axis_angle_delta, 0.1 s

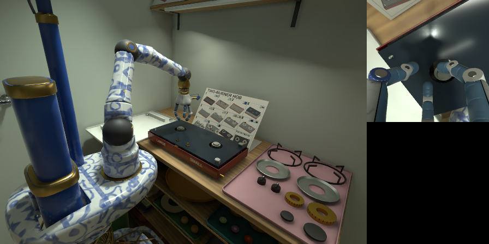R 516 98 130, 5 2 -100, -84 -54 -5, 35, tips 0 -25 146, 22 13 147, -22 13 147. Base. Camera -230 -605 527, 67 63 -38, 70 -72 4

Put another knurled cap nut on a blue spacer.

position: 2.4 4.5 -0.3; rotation: 0.04 -0.13 0.99 8.1; gripper: 3.5; index: 0.0 0.0 -0.1; middle: 0.0 0.0 -0.1
base: 0.0 0.0 0.0
